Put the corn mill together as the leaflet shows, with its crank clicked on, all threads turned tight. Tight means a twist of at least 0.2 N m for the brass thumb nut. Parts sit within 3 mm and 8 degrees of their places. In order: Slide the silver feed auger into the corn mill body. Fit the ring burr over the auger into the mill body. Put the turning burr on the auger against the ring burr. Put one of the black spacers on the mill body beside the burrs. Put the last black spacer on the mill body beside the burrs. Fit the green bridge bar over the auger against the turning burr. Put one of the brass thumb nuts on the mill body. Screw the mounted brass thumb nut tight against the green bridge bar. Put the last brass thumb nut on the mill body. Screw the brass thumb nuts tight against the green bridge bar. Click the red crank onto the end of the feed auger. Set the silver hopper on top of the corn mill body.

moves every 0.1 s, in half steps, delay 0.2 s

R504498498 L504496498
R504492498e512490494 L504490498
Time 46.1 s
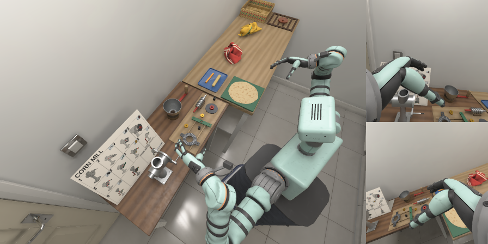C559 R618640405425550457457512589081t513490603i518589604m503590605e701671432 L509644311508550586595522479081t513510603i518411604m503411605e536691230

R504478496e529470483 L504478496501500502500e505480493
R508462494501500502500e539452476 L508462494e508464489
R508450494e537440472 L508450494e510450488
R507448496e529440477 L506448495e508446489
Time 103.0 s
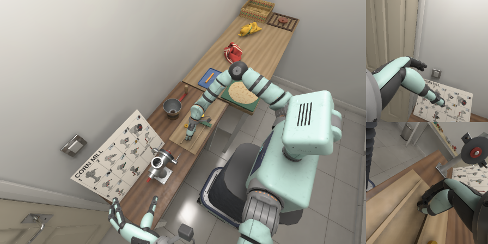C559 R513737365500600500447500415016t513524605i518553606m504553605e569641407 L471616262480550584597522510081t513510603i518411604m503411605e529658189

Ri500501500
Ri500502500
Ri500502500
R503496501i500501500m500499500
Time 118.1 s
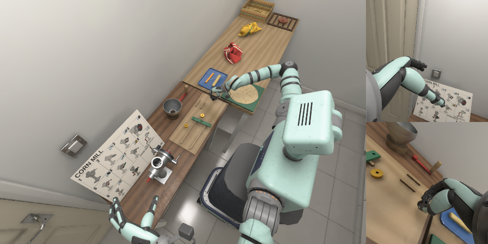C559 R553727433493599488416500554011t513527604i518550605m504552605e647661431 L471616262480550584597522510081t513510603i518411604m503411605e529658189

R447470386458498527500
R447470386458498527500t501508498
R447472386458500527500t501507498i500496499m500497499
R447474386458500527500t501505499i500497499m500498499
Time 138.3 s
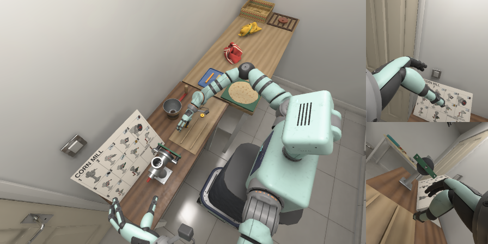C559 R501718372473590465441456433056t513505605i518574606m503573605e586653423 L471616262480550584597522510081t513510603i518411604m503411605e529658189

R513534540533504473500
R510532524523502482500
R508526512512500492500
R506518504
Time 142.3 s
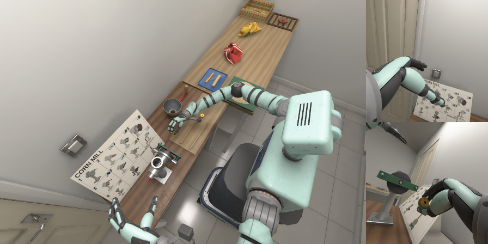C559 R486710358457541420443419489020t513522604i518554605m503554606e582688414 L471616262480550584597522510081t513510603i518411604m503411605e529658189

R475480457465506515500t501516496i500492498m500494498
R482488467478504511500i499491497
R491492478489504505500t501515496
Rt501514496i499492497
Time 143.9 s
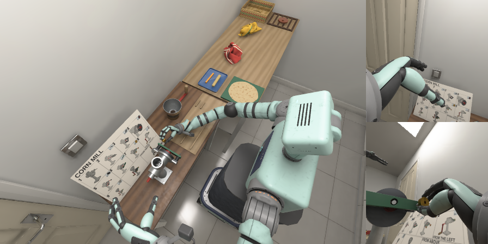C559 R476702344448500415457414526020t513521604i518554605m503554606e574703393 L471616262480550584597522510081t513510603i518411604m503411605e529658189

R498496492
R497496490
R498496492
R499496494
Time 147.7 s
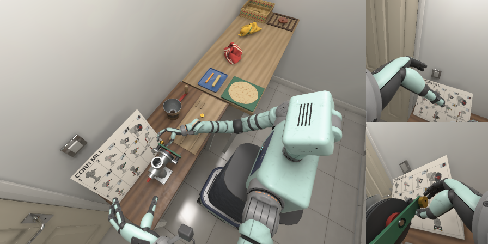C559 R473702340440533427420473554038t513514604i518564605m504565605e585722376 L471616262480550584597522510081t513510603i518411604m503411605e529658189

R489498505532508502500
R473500518
R477492516503500501500
R502472504e487484515
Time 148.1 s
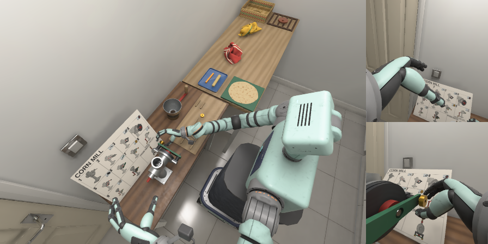C559 R472703341432555451426451547038t513514604i518564605m504565605e582718380 L471616262480550584597522510081t513510603i518411604m503411605e529658189

R519456493e491482522
R525446488t503507500e489478523
R537464480t505512500e497486521
R554506469t505514500e522516505
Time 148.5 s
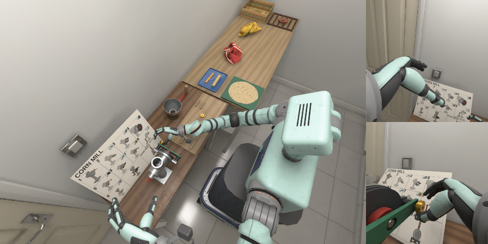C559 R470700342432556453427450546047t509504604i518564605m504565605e579714383 L470616262480550584597522510081t513510603i518411604m503411605e529658189

R545534474t501504500e531532491
R511540495t500499500e519518493
R486544509e505506497
R479550512m499492499e503504496
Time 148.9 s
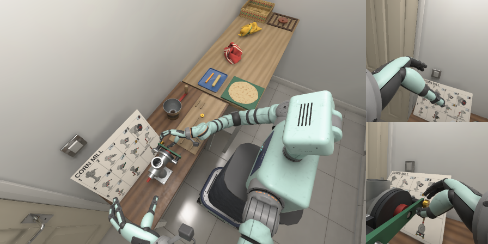C559 R479699337432555452427450546036t514516604i518564605m504567605e583716385 L471616262480550584597522510081t513510603i518411604m503411605e529658189

R471532518i498495500m499490499e490492503
R454490529i498490500e467466514
R462460527i499496500m500499500
R495452507i500499500m500501500
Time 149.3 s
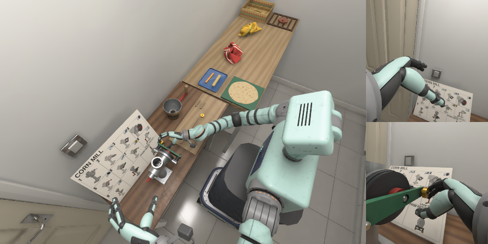C559 R474708340432555452427450546039t513514604i518567605m504564605e583716385 L471616262480550584597522510081t513510603i518411604m503411605e529658189

R519452493i500501500m500502500
R525446488t503505500
R536466482t505511500
R552506470t504512500
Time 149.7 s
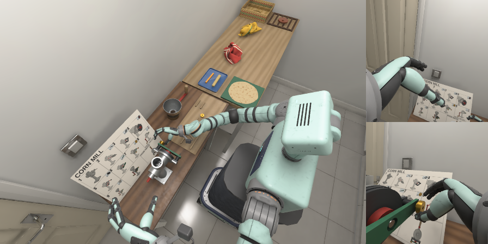C559 R470700342432556452427450546046t509505604i518564605m503564605e578711387 L471616262480550584597522510081t513510603i518411604m503411605e529658189

R543534475t501504500e531534487
R511542495t499500500
R487544511
R479550512m499492500
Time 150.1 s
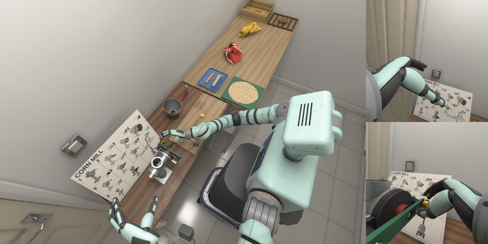C559 R478699337432555452427450546037t514516604i518564605m504567605e582716385 L471616262480550584597522510081t513510603i518411604m503411605e529658189

R469534519t500499500m499489499
R454490529i499490500m500495500
R462458527i500496500m500499500
R495452507i500499500m500502500e478472515
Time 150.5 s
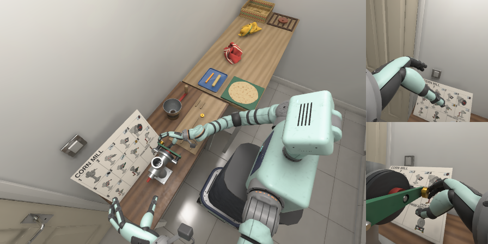C559 R473708340432555452427450546039t513515604i518567605m503565605e583716385 L471616262480550584597522510081t513510603i518411604m503411605e529658189

R519452493i500501500e492486511
R525446488e494490505
R536464482t505511500e504504498
R553506472t504513500e524530486
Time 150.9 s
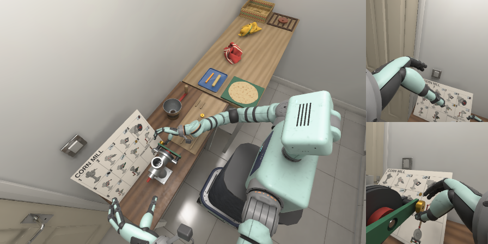C559 R470700342432556452427450546046t508505604i518564605m503564605e578711388 L471616262480550584597522510081t513510603i518411604m503411605e529658189

R543536475t501504500e531538482
R511542495t500500501e518520491
R488544508t499498500
R479550512m499492500
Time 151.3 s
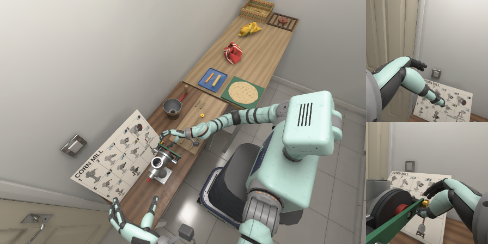C559 R478699337432555452427450546037t513516604i518564605m503567605e582715386 L471616262480550584597522510081t513510603i518411604m503411605e529658189

R469532519i499494500m500489499
R452490530i499490500
R457468530m500499500
R481478516i500499500m500501500
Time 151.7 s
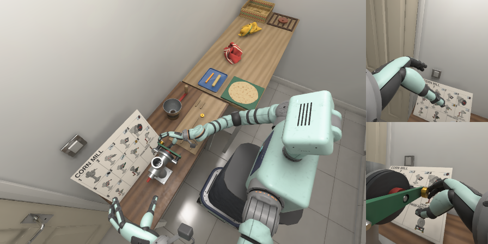C559 R474708340432555452427450546039t513514604i518567605m503565605e582716386 L471616262480550584597522510081t513510603i518411604m503411605e529658189

R498492505i500501500m500502500
hold
Rt501501500
R503496501
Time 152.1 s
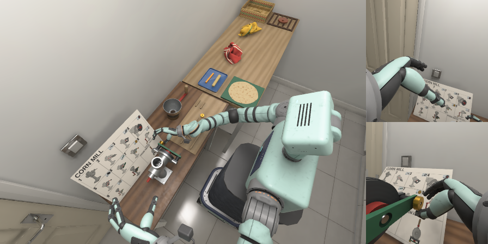C559 R467704343432556452427450546038t512513604i518564605m503564605e578711388 L471616262480550584597522510081t513510603i518411604m503411605e529658189

R504494500
R513478494t501502500
R522462489e497492508
R527450487t504503500e494488510
R531450485t508508500
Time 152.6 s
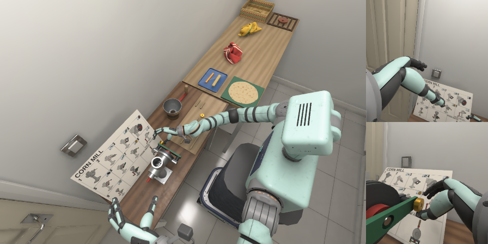C559 R469702343432556452427450546042t508510604i518565605m504565605e578711388 L471616262480550584597522510081t513510603i518411604m503411605e529658189

R544484476t508514500
R551526468t503507500
R528540484t499501500
R497542504t498498500
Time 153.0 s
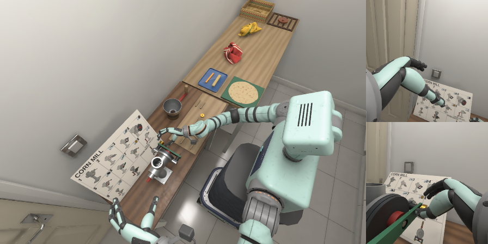C559 R476697338432555452427450546037t515515604i518565605m504565605e579712388 L471616262480550584597522510081t513510603i518411604m503411605e529658189

R482548513m499495500
R475546517m499490500e497496504
R460514524i498491500m499489499e477476511
R451472533i499492499m500497499e460456517
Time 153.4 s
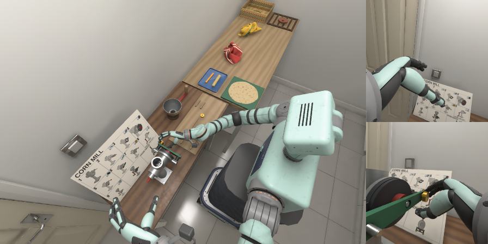C559 R476706339432555452427449546043t513515604i519573606m504568606e583716386 L471616262480550584597522510081t513510603i518411604m503411605e529658189

R476454519i500498500m500501500
R510452497
R525448488
R529450486t505508500
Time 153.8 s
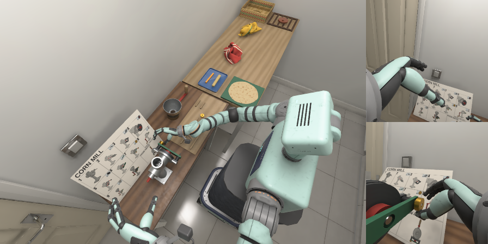C559 R468702343432556452426450546041t509510604i518564605m503564605e578710389 L470616262480550584597522510081t513510603i518411604m503411605e529658189

R545486478t506513500
R554526469t503507500e531536487
R528540484t500501500
R495542504
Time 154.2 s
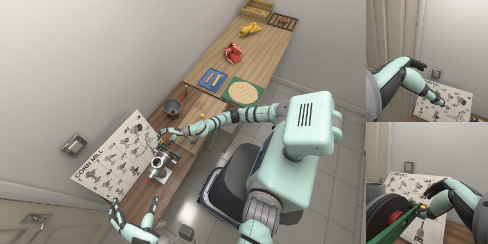C559 R476697338432556452427450546037t513515604i518564606m503565605e579712388 L471616262480550584597522510081t513510603i518411604m503411605e529658189

R481548511
R478546513m499490499
R462512523i498491499m499491498
R451472533t500499500i499492499m500498499e460454517
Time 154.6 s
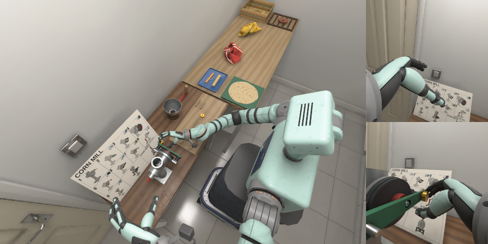C559 R476706339432555452427449546043t513515604i519572606m504568606e583715387 L471616262480550584597522510081t513510603i518411604m503411605e529658189

R476454519i500498500m500501500e469460519
R510452497
R523450489i500501500
R529450486t505507500i500501500
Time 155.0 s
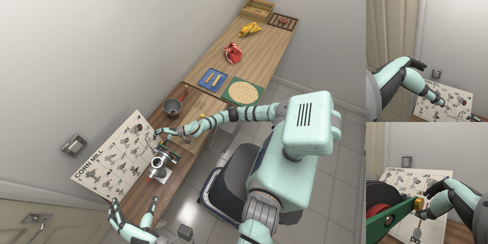C559 R469702342432556452427450546041t509510604i518563605m503564605e577709389 L471616262480550584597522510081t513510603i518411604m503411605e529658189

R545484478t506512500
R554524469t502507500
R528540484t500502500e524528490
R495542504t499499500e509508500
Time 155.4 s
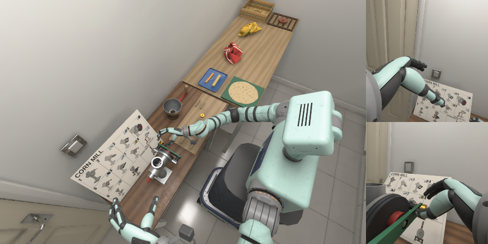C559 R476697338432556452427450546038t513514604i518564605m503564605e579711389 L471616262480550584597522510081t513510603i518411604m503411605e529658189

R481548511
R476546514m499490499
R462512523i499491500m500491499
R453470532i499492500m500498500
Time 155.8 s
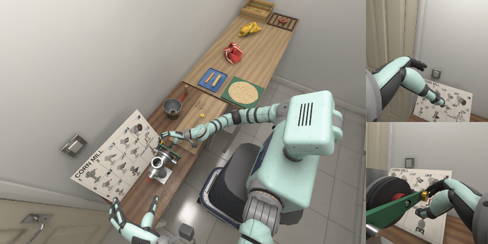C559 R476706339432555452427449546043t513514604i519572605m503568605e582715388 L471616262480550584597522510081t513510603i518411604m503411605e529658189

R476454519i500498500
R508454498m500502500e487478511
R523450489i500502500e494486510
R530450488t505507500i500501500m500501500
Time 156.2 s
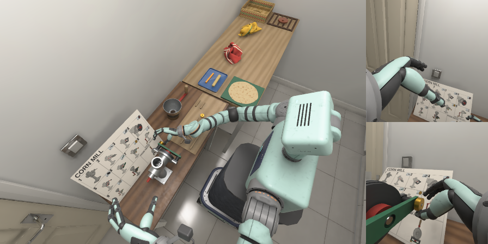C559 R468702342432556452426450546041t509510604i518563605m503564605e577710389 L471616262480550584597522510081t513510603i518411604m503411605e529658189

R545484478t506513500
R554524469t503508500
R528540484t500502500
R496542502t499499500
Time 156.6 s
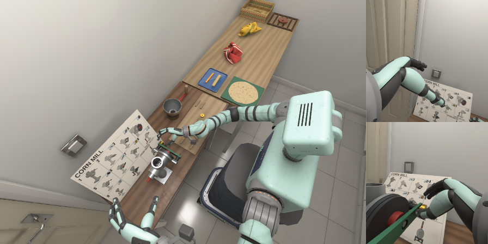C559 R476697338432555452427450546038t513514604i518564605m503565605e578710390 L471616262480550584597522510081t513510603i518411604m503411605e529658189

R481548511e502504499
R476546514m499490500e496498502
R460514522i498491499m500491499e478478506
R449474532i499492499m500498500e462456514
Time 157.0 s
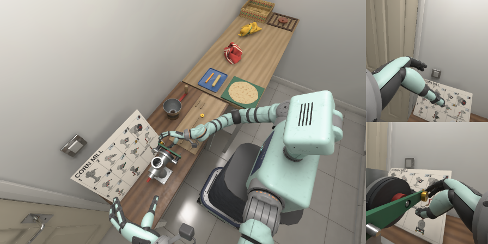C559 R476706339432555452427449546043t513515604i519572606m503568605e582714388 L471616262480550584597522510081t513510603i518411604m503411605e529658189

R468472525i500498500
R493486512m500502500
Ri500501500
Ri500501500
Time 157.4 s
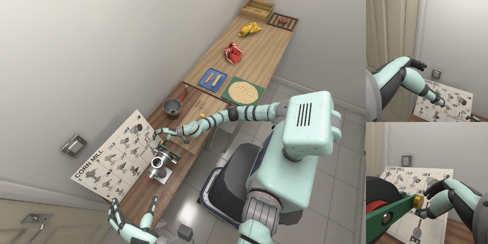C559 R467704343432556452427450546037t513514604i517563605m503564605e577709390 L471616262480550584597522510081t513510603i518411604m503411605e529658189

R504492498
R512478492
R521462488
R526452485
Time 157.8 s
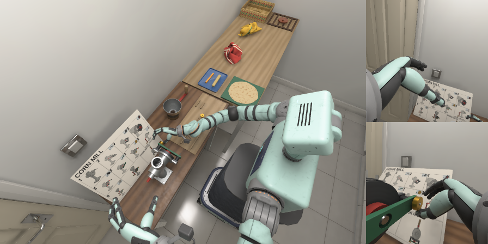C559 R468703343432556452427450546038t511514604i518564605m503565605e577708390 L471616262480550584597522510081t513510603i518411604m503411605e529658189

R530450483t509505501
R547480473t512512501
R555522467t508511500e530534488
R528542484t501503500e523526493
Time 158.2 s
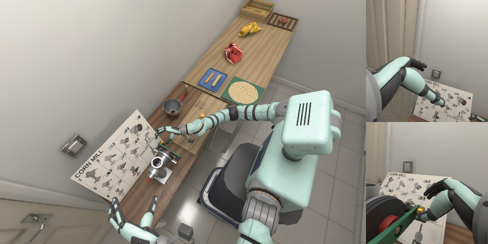C559 R473695340432555452427450546042t511510605i518564605m503565605e577708391 L471616262480550584597522510081t513510603i518411604m503411605e529658189

R494544505t499499500
R480552514
R474550515m499491500
R457522525t499499500i498493500m500489499
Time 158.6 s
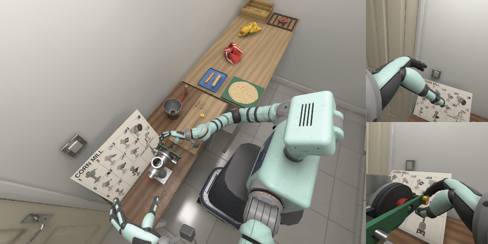C559 R477702337431554452428449546042t514515605i519567605m504573605e582713389 L472616262480550584597522510081t513510603i518411604m503411605e529658189

R449474532i499491500m500496500
R476454519i500497500m500501500
R511450499i499500500m500502500e486478513
R526448490i500501500
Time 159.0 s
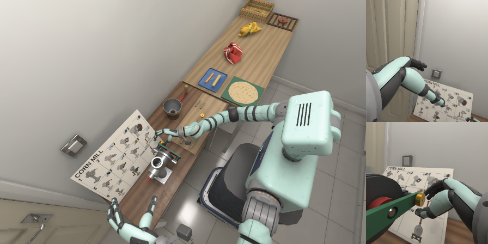C559 R468704342432556452427450546037t513514605i518564605m503563605e578710390 L470616262480550584597522510081t513510603i518411604m503411605e529658189

R530450483t507506500
R546482471t513510501
R552522461t513508500
R528540480t504503500e523530489
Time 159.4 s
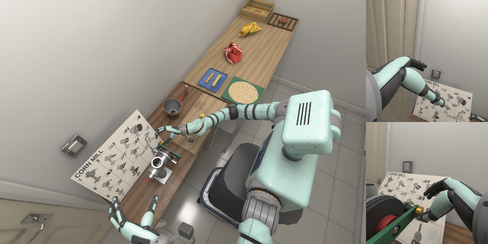C559 R473695340432555452427449546041t508511604i518564605m503564605e577707392 L471616262480550584597522510081t513510603i518411604m503411605e529658189

R495542504t499500500
R480552514t498497500
R477550516t498498500m498491500
R475524517m498488499
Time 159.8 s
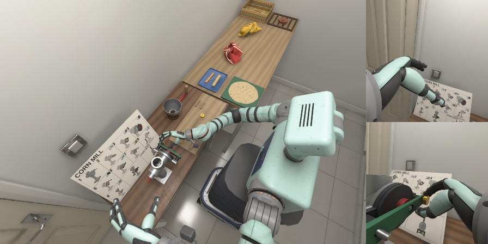C559 R477702337431554452428448546041t514516604i519566605m505573605e581713390 L472616261480550584597522510081t513510603i518411604m503411605e529658189

R478478511502500499500i497489500m499494500
R494468505510500515500i499495500m500499500
R509480500519500531500i500499500m500502500e514516489
R513488498523500538500e523530478
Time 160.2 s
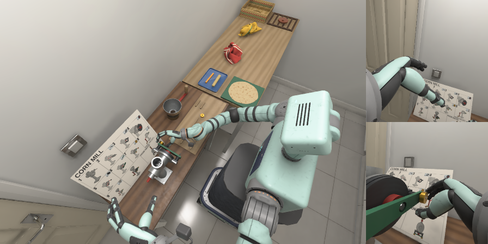C559 R472704340431555453428447545037t513514604i517564605m503563605e580712389 L470616262480550584597522510081t513510603i518411604m503411605e529658189

R510492497523500538500m500501500e522534467
R505498497513500523500i500501500
R502500499
R502498499501500502500
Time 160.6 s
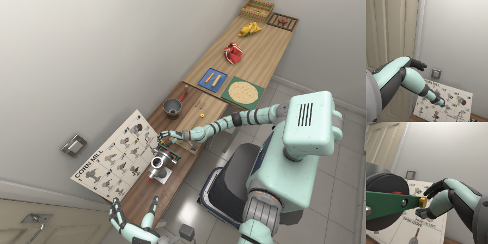C559 R474702339418542461444424535037t513514604i518564605m503564605e584717385 L471616262480550584597522510081t513510603i518411604m503411605e529658189

hold
hold
hold
R503496501
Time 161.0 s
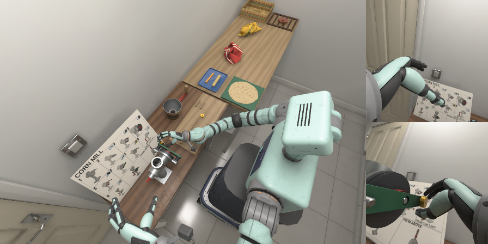C559 R473702339418542461445423534038t513514604i518565605m503564605e585718384 L471616262480550584597522510081t513510603i518411604m503411605e529658189

hold
R503494501
hold
R503496501
hold
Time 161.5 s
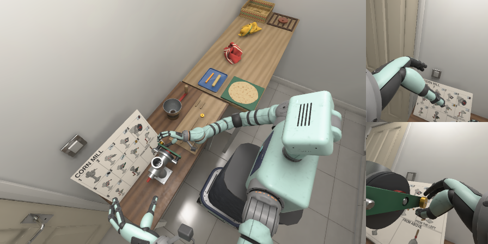C559 R473702339418542461445423534038t513514604i518565605m503564605e585718384 L471616262480550584597522510081t513510603i518411604m503411605e529658189

hold
Rt500505500i500495500m500495500
hold
Ri500495500m500495500
Rt500504500i500495500m500495500
Rt500503500i500495500m500495500
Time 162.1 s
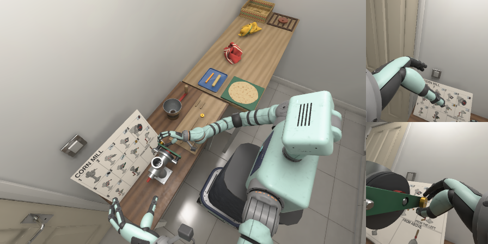C559 R473702339418542461445423534030t513518604i518560605m503560605e585718384 L471616262480550584597522510081t513510603i518411604m503411605e529658189

Rt500503500i500495500m500495500
Rt500499500i500495500m500495500
Ri500500499m500495500
Rt502519495i500488496m501495498
Rt504537484i499476489m501489494
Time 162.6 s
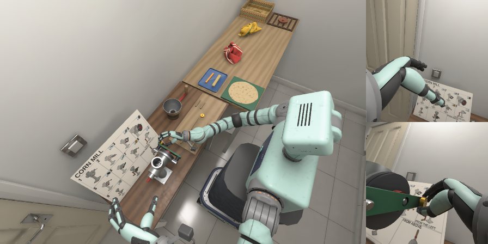C559 R473702339418542461445423534023t513519604i518556606m503554606e585718384 L471616262480550584597522510081t513510603i518411604m503411605e529658189

Rt507547472i499468483m501484491
hold
Ri497468483m500483492
hold
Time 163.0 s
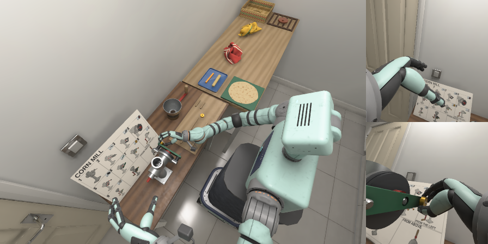C559 R473702339418541461445423534019t512523604i519554605m504553605e585718384 L471616262480550584597522510081t513510603i518411604m503411605e529658189

Ri498467482
hold
hold
Rt507540477i498470485m504489494
